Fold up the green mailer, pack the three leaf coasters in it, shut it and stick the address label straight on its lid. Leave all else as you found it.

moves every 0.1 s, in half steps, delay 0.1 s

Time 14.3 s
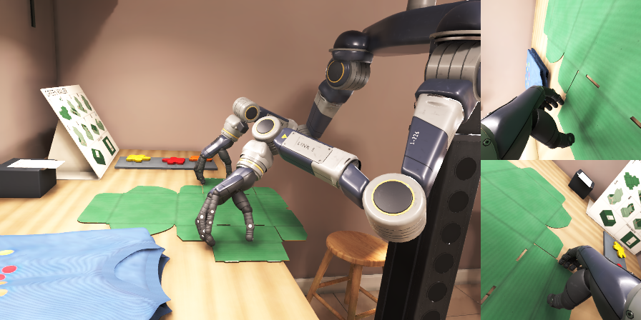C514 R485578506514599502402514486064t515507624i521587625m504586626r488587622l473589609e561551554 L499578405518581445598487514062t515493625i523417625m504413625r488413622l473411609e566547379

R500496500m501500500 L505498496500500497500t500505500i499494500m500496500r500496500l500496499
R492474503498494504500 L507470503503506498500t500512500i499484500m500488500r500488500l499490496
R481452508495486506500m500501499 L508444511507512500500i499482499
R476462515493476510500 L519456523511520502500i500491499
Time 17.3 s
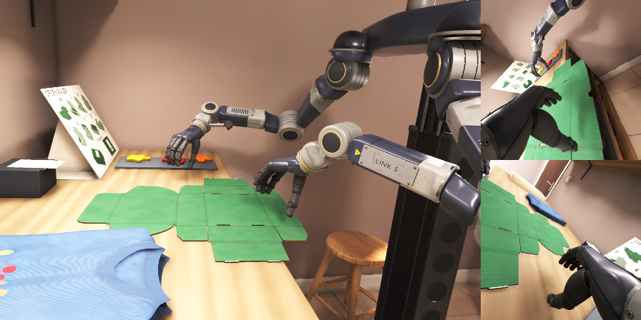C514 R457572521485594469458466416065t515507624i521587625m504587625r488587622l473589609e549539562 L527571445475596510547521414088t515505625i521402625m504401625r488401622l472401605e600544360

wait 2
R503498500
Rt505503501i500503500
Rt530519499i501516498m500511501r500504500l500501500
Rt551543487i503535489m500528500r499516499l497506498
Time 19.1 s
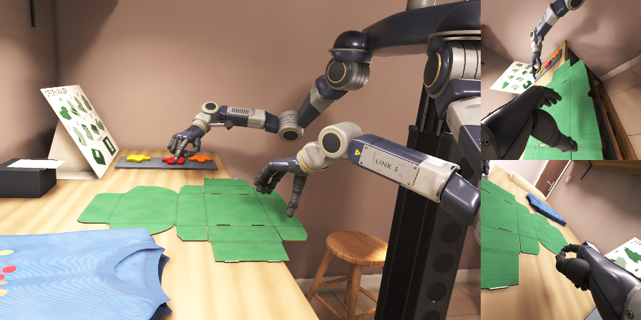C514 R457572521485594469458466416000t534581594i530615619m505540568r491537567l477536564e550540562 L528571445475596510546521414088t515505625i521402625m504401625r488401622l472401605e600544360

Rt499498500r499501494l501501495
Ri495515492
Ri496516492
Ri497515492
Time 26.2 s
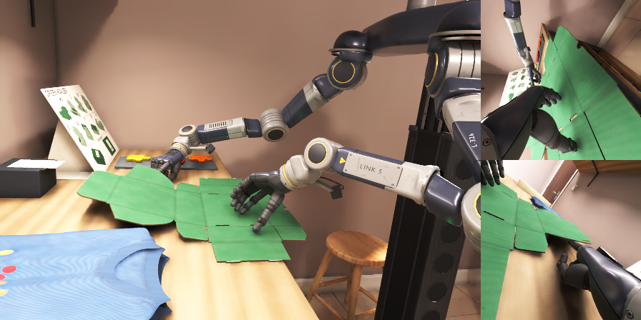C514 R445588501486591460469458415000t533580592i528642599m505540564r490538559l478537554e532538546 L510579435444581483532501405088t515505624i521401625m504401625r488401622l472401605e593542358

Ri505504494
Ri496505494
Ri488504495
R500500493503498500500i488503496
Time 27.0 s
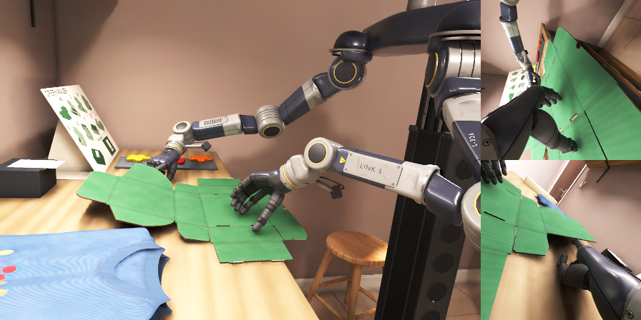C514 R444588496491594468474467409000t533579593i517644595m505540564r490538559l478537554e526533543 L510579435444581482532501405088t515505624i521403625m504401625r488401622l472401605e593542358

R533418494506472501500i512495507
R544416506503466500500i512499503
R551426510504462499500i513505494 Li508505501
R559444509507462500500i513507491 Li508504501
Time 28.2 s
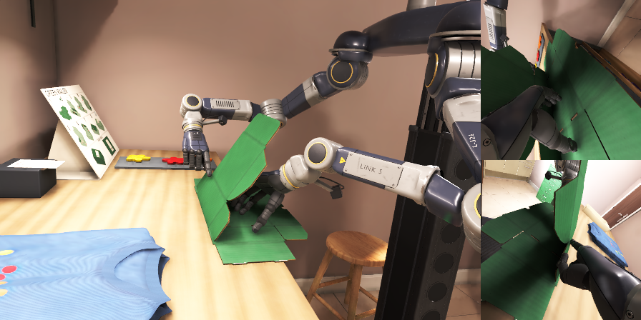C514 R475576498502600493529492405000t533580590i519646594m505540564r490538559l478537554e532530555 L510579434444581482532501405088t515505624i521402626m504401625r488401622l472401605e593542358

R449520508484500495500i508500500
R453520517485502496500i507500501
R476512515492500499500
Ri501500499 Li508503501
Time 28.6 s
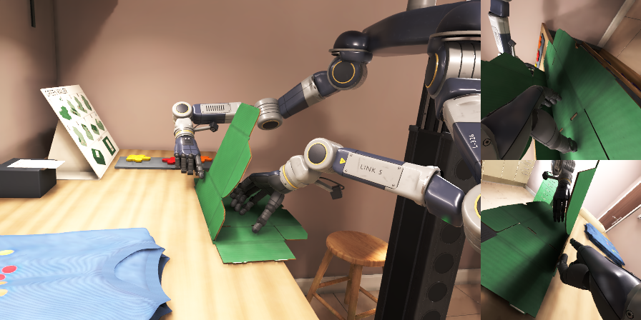C514 R466580499506598482528481406000t532579593i525646594m505540564r490538559l478537554e525528549 L510579434444581483532502405088t515505624i521402626m504401625r488401622l472401605e593542358

Ri504500500
Ri505498502
R497500507501502502500i507496504 Lt500502500i508501501m500498500r500498500l500499499
R482506533504508502500i507497503
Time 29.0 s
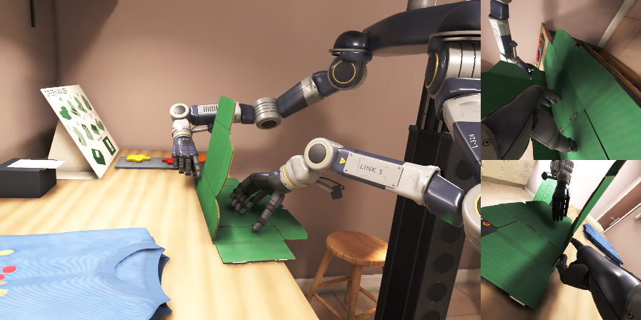C514 R466580500506598482528481406000t533578594i527646594m505540564r490538559l478537554e525528549 L510579434444581482532501405088t515505624i521402626m504401625r488401622l472401605e593542358

R471510556510512503500i505495505 Li509500500m500499500l500499500
R479506560512516503500i500495505e506484523 Ll501501501
R499496550515520504500i496496504
R526478523518518504500i492500501 Li509500499l501500500
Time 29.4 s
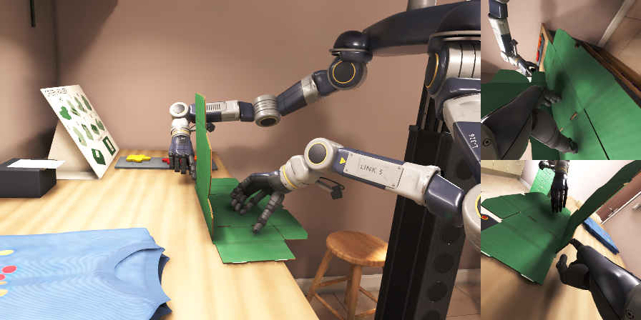C514 R461581511503599489518489402000t533578594i530640600m505540564r490538559l478537554e527526554 L510579434444581482532501405091t515507624i521402626m504400625r488399622l472400605e593542358

R548462495522516504500i490504496 Ll500499499
R553456474527516503500i492506493 Li509499499
R548456460528518502500i498508489
R540464453524522500500i507508489
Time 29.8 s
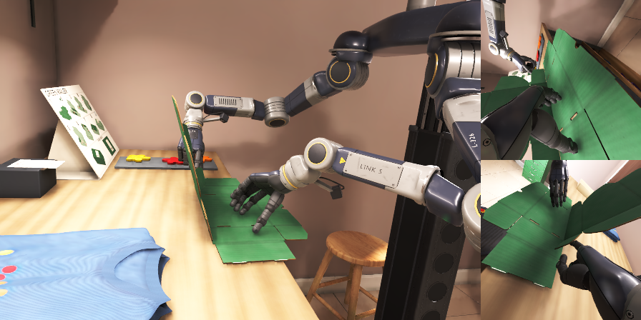C514 R471574510500600508504508400000t533578594i518643597m505540564r490538559l478537554e536527563 L510579434444581482532501405091t515507624i521401625m504400625r488399622l473403606e593542358

R538476450517528500500i513507490e501490509 Li508499501
R534490448509532499500i513505494
R531502448506534498500i512499501
R523516446503536498500i509494508
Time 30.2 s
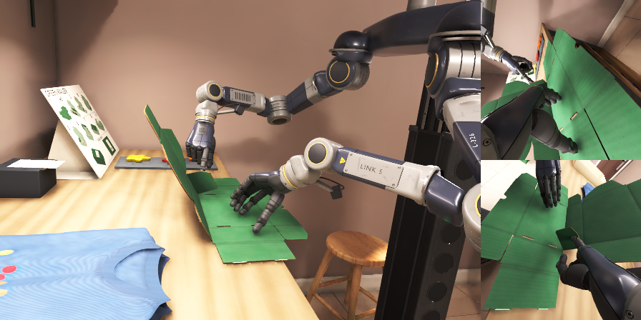C514 R479570500504598520482520404002t533578594i530649589m505540564r490538559l478537554e537527563 L510579434444581482532501405091t515507624i521401626m504400625r488399622l473403606e593542358

R515526452500536500500i502490512 Li509498499
R514514492494518502500i493489513
R517494537490498503500i487492509
R510488562486490505500i488497503
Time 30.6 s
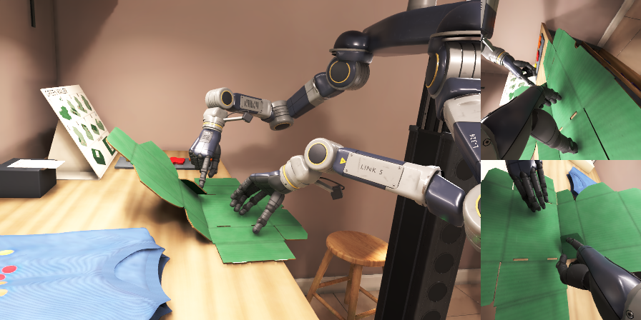C514 R482573493507598518464519409000t533578594i534639601m505540564r490538559l478537554e539531562 L510579434444581482532501405092t515507624i521400625m504400625r488399622l473403606e593542358

R501494566485490506500i488504494e548506529
R491500566485492503500i498507492
R487500567485494503500i504506494 L506516501493500493500
R490478569490494503500i507503497 L511498495498490487500
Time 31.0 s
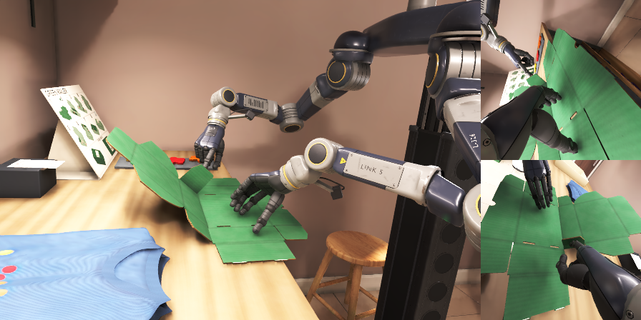C514 R482571506502600507470508405000t533578594i519640600m505540564r490538559l478537554e550533568 L510579434444581482532501405092t515507624i521400625m504400625r488399622l473403606e593542358

R497450574494496502500 L519478489502480482500
R499436577496496501500 L524460485503476480500i505502501
R501438573497496502500e504462526 L524450485506474481500i496501501
R502460543498498501500 L523450484509474481500i493501500
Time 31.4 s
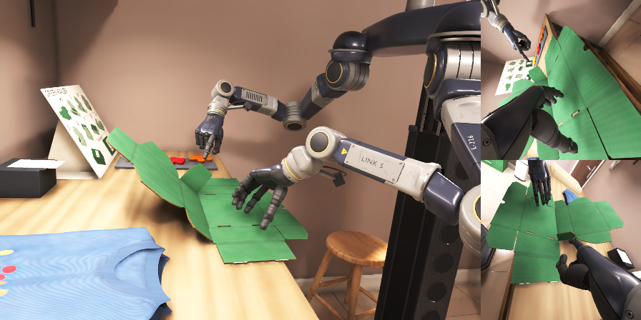C514 R481563523500600501473501404000t533578594i526643597m505540564r490538559l478537554e554530573 L513575432456587478543499410093t515507624i530398625m504400625r488399622l473403606e593543359

R502486513 L520450483510474483500i493501500e488510514
L519452482510472483500i496501500
L520454483508474484500
L515470489505484489500
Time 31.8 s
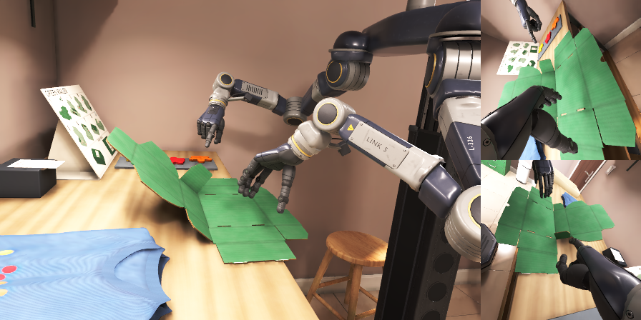C514 R481558528500600500474500403000t533578594i526643597m505540564r490538559l478537554e555527575 L518562427475594478563499422092t515507624i522400625m504400625r488399622l473403606e589545362

hold
hold
hold
hold
hold
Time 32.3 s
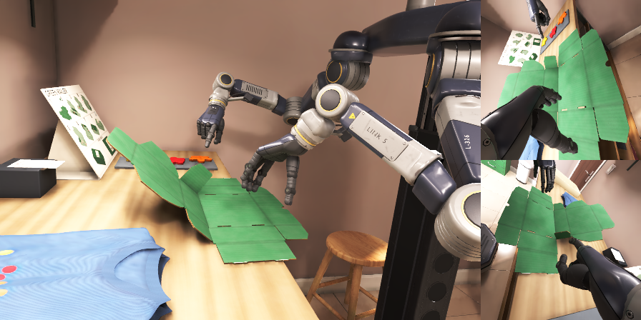C514 R481558528500600500474500403000t533578594i526643597m505540564r490538559l478537554e555527575 L520560427479595478566497425092t515507624i521400626m504400625r488399622l473403606e588545362

L502500499
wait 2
R488522501512508496500
R475546503521518492500
R471554504523522491500
R472554506524520492500
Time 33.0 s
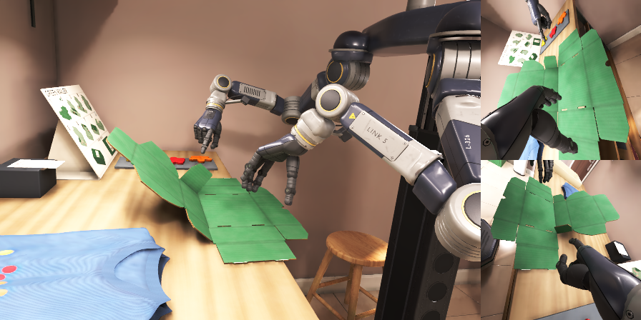C514 R478563529504600508468508406000t533578594i526643597m505540564r490538559l478537554e552526574 L520560427479595478566497425092t515507624i521400626m504400625r488399622l473403606e588545362

R478556504519516496500 L502500499
R487558502512512496500e485504489
R493554500506506498500
R501546502
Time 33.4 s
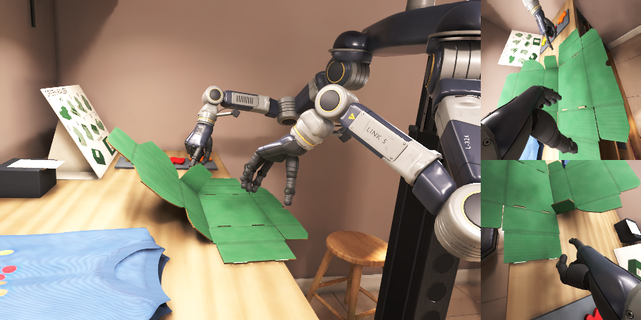C514 R473576531511597521457523413000t533578594i526643597m505540564r490538559l478537554e547526571 L519560426479595478566497425092t515507624i521400626m504400625r488399622l473403606e588545362

R517530503
R529514506
R539506506i502498503
R540498508i503495506
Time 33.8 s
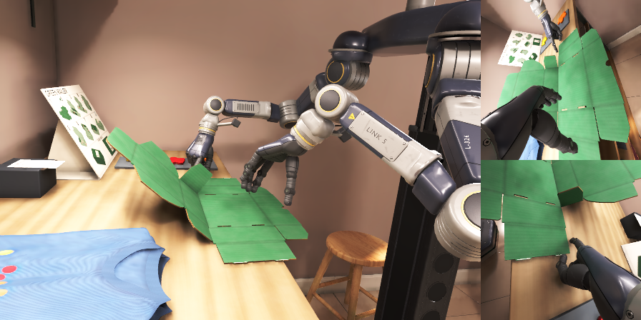C514 R476583532510597521456523413000t533578594i525645594m505540564r490538559l478537554e553531571 L519560426479595478566497425092t515507624i521400626m504400625r488399622l473403606e588545362

R524470505500496500500i504495506
R509442499496494501500i504495506e498478514
R512424496486488505500i501499502e507478517
R526420496479482508500i498502498e523490515
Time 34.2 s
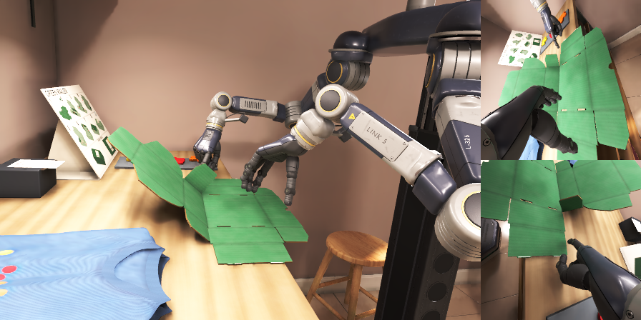C514 R480574532509598518459520411000t533578594i530641600m505540564r490538559l478537554e556528574 L519560426479595478566497425092t515507624i521400626m504400625r488399622l473403606e588545362

R533418498474480509500e527498513
R530424498474482509500i498502497e521498509 L503498500
R519454499485488506500
hold
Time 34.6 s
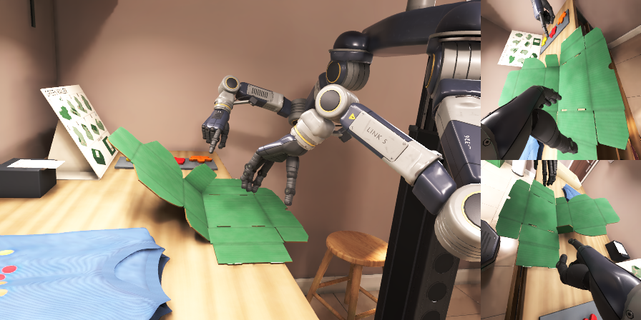C514 R486559531501600502470502405000t533578594i527643598m505540564r490538559l478537554e561528576 L519560427479595478566497425092t515507624i521400626m504400625r488399622l473403606e588545362

hold
hold
R503498498 B499500501
B490501506
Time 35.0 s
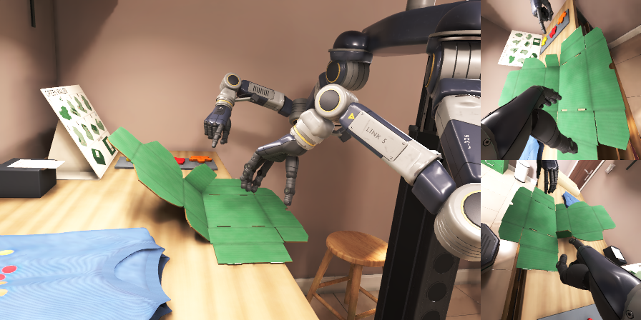C514 R486558531500600500472500404000t533578594i527643597m505540564r490538559l478537554e561528576 L519560426479595478566497425092t515507624i521400626m504400625r488399622l473403606e588545362

B476502515
B462502524
B455502529
B455502528
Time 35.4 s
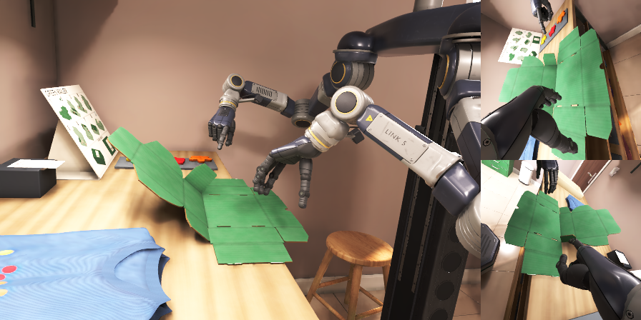C514 R492558527500600500476500403000t533578594i527643597m505540564r490538559l478537554e566528576 L530560424480595477569497428092t515507624i521400626m504400625r488399622l473403606e602545363

B464502522
B480501513
hold
hold
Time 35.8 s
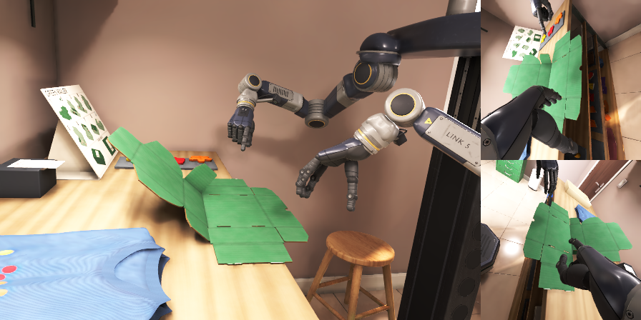C514 R506557521499600500483500402000t533578594i527643597m505540564r490538559l478537554e574528575 L551560422481595476574498433092t515507624i521400626m504400625r488399622l473403606e624545365

hold
hold
hold
hold
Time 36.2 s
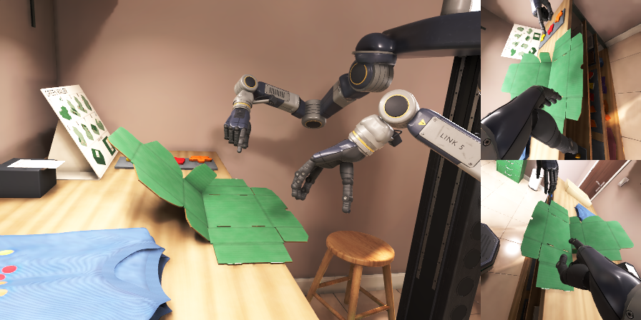C514 R504558521500600500483500402000t533578594i527643597m505540564r490538559l478537554e573528575 L548560421482595476574497433092t515507624i521400626m504400625r488399622l473403606e624545365

hold
hold
hold
hold
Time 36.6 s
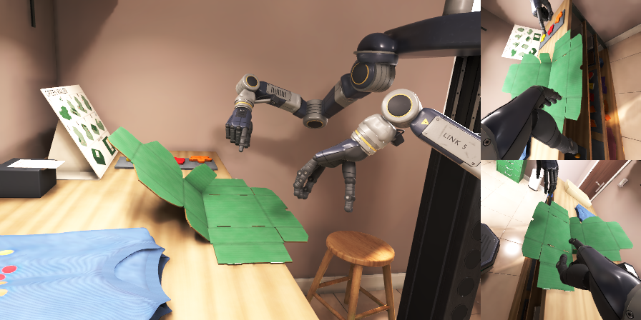C514 R504558521500600500483500402000t533578594i527643597m505540564r490538559l478537554e574528575 L549560421481595476574497433092t515507624i521400626m504400625r488399622l473403606e624545365

Rt500498503i499499502m500500501
Rt499485516i498491510m500498512r500498505l500500501
Rt494458529i496479519m500510541r500499529l502495512
Rt489432528i496472521m499541556r498521555l500506540
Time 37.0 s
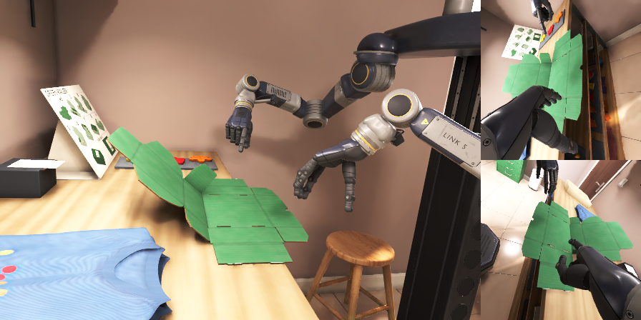C514 R505558521500600500483500402001t533574599i526641600m505539567r490537560l478537555e574528575 L549560421481595476574497433092t515507624i521400626m504400625r488399622l473403606e624545365

Rt486429513i496474516m499564545r497564555l496540552
Rt487449500i498482509m499555520r498564532l493566535
Rt492474495m499528503l495559507
Rm500510499r500517498l497528495
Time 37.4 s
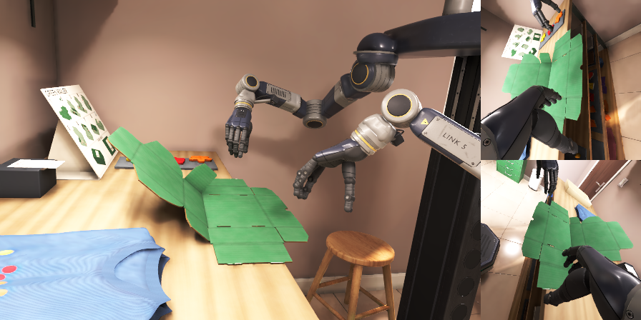C514 R504558521500600500483500402095t517494625i521608623m504600626r488594624l474585610e574528575 L549560421481595476574497433092t515507624i521400626m504400625r488399622l473403606e624545365

Rr500509498l499511495
Rr500506499
Rt500499500m500501500
hold
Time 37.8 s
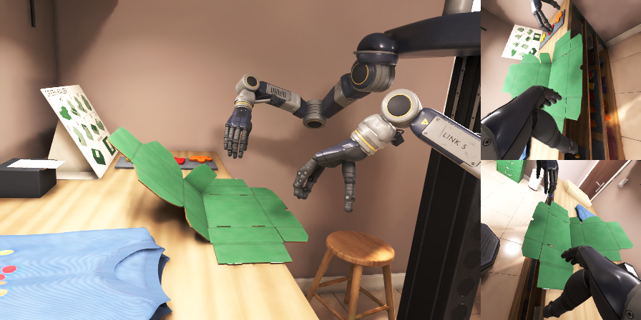C514 R504558521500600500483500402096t515488623i521606624m504606625r488607622l472604603e574528575 L549560421481595476574497433092t515507624i521400626m504400625r488399622l473403606e624545365

hold
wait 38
R497506455502492506500t500508502i500494502m500497500r500497500l500498501 L495510524513496508500t500496500i500503500m500503500r500503500l499504502
R493516411504486512500i500492502m500495500r500495500l500497502 L490520547523494515500t500488500i500511500m500512500r500512500l499505502
R493518394503482515500i500494501m500495500r500495500e456510470 L488524555528494519500t500488500i500511500m500512500r500512500l499505502
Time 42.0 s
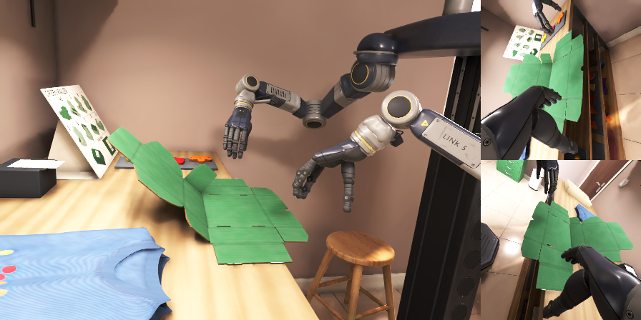C514 R504558518498600500485500401096t515489623i521605624m504606625r488606622l472603603e572528574 L548561424479596479575502434090t515506624i521401626m504401625r488400622l473404607e626547367

R493518394503482515500m500495500r500495500e455506468 L487522557528494519500t500499500i500499500m500500499r500505500l500501500
R490520398502484513500t500505501i500499500m500499500l501498501e453506462 L487522557528492519500t500489500i499505500m500503500r500504500l500503501
R490526404502484513500t500500499i499500500m500498500e455508458 L487524557528492519500t500497500i500503500m500503500
R485542425501490512500t500499500i499500500e466514460 L487530557528494519500i500502499l500502501
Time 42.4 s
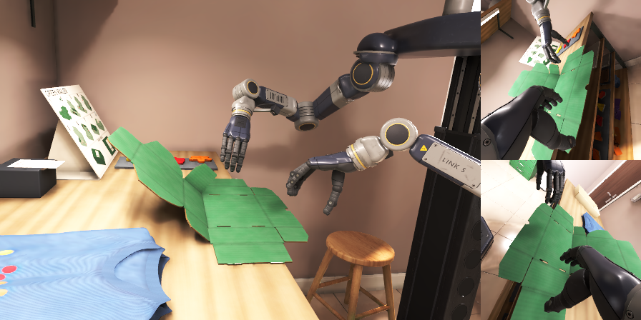C514 R501563495488599502498502400088t515496625i521598625m504600625r488599622l472600604e562530566 L544566437467594498576526441073t515496625i521408626m504408625r488410622l472409608e637554377

R480558445499494506500i500501500e479518464 L485540555526494518500t500499500i500499500m500501500
R482560469t500499500i501500500 L484554546519494513500t501486499i500506500m500503500
R489554485 L481562536513496508500t500501500i500502500m500501500
R495544496 L469546518508500504500
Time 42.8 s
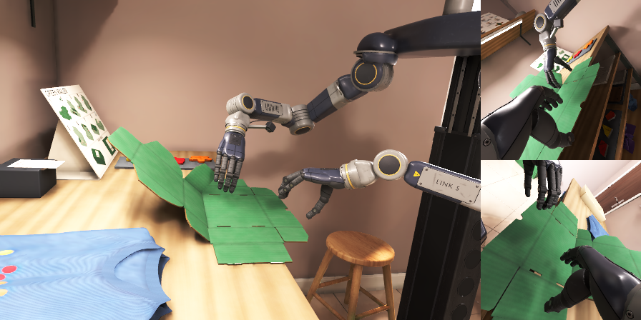C514 R496576481483599502504503400088t515495625i521598626m504599625r488599622l472599605e556535558 L539577450455588514575546452056t516485624i521415626m504414625r488413622l472411609e644557385

R499532498 L456518500
R500522500501500502500 L462478495501502494500
L475450496499504488500
L478446496497508485500
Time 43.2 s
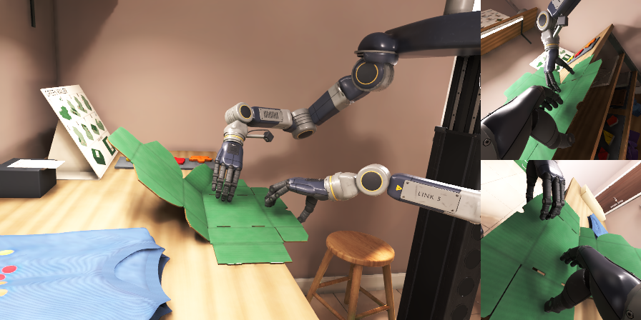C514 R496580481482598499504500400089t515495624i520599625m504599625r488599622l472599605e558537557 L532578452457589516575545452067t516496624i521413625m504414625r488413622l472411609e635560389

L474456499495508486500t499496500e434502504
L472460498495508486500t499494500e417486474
L456462494494510482500t498492500
L440466492495510479500t498491500
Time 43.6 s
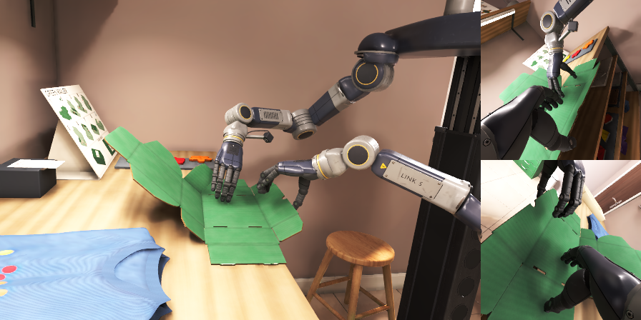C514 R495580481482598499504500400089t515495624i519599625m504599625r488599622l472599605e558537557 L528570451467593516577536447070t516499624i521413625m504414625r488413622l472411609e624559388

Ri503498501 L431476493493510480500t498490500
Ri504498501 L433492492492508481500t497489500
L440506492491506484500t497490500
Rt499500500i504498501 L454512491493504490500t497490500
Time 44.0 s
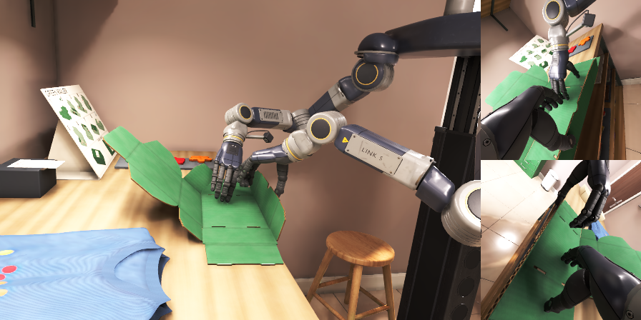C514 R495580480482598499503500400089t516495624i519599625m504599625r488599622l472599605e558537557 L515566450484598512577520439067t517496624i521413625m504414625r488413622l472411609e598546379

Ri505497501 L498502494500500503500t497491500
L540488498508494514500
Rt498501500 L540488501508494511500
Lt499496500
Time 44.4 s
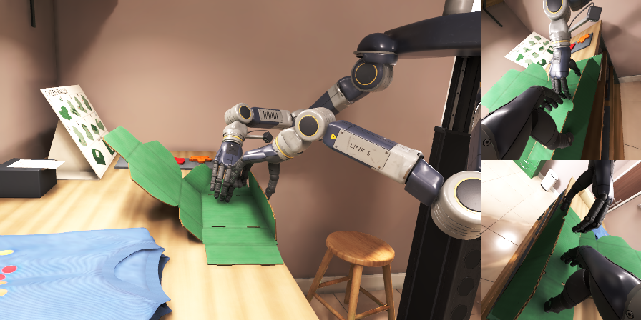C514 R495580481482598499503500400089t516495624i520600625m504599625r488599622l472599605e558537557 L516565450483598513577522440061t514489624i521413625m504414625r488413622l472411609e600547380

Ri505496501 L500500497
Lt499498501
Lt499499501
Rt498498500i505498501m500503500r500503500l500502499 L499502496498498501500t499500500
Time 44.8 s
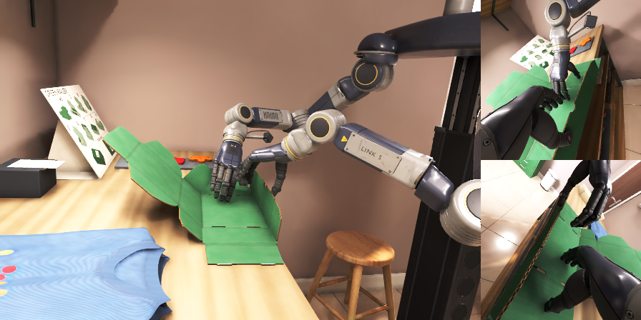C514 R495580481482598499503499400089t515495624i520600625m504599625r488599622l472599605e558537557 L516565450482597514577523440061t515489625i521413625m504414625r488413622l472411609e600547380

L497514482495490496500t499500500
Rt499498500m500502500 L494530467489482488500t499501500e495494496
Rt500499500 L493536463488478484500t498501500
Rt500499500 L494538467490478483500t498501500
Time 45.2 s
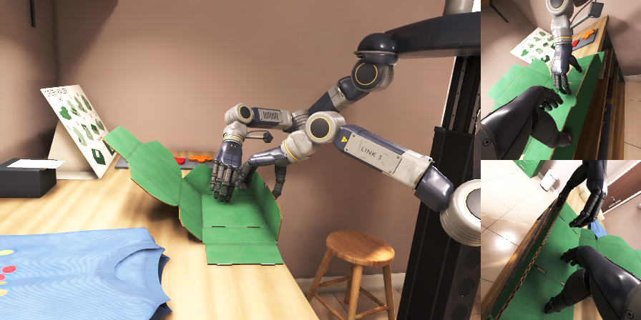C514 R495580481482598499503499400093t514493624i521601625m504601625r488602622l472601604e558537557 L516569446487599507583515447063t516491625i521413625m504414625r488413622l472411609e599547380

Rt501498500i505498501 L494538482494480482500
L496536495500480480500t498500499
L498536501502486482500t498500499
R507512500 L498536501501494484500
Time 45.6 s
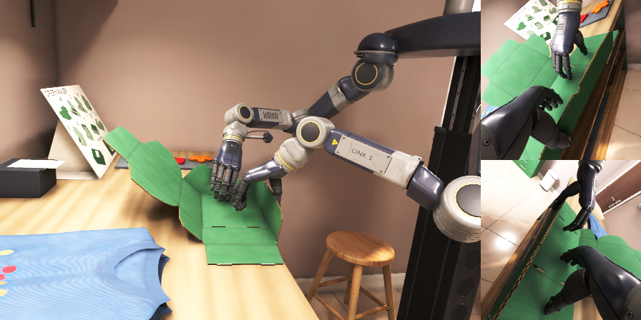C514 R495580481482598499503499400094t514492624i521600626m504601625r488602622l472601604e558537557 L515577442501600503592501460065t514493624i521413625m504414625r488413622l472411609e596547382

R510484500t501500500 L500524500501498492500
R514446502e482470513 L503518498t500499500
R511418505502506499500i499500500e484464522 Lm500497502
R511416509496512495500t500501500i496502499 Lt501499500
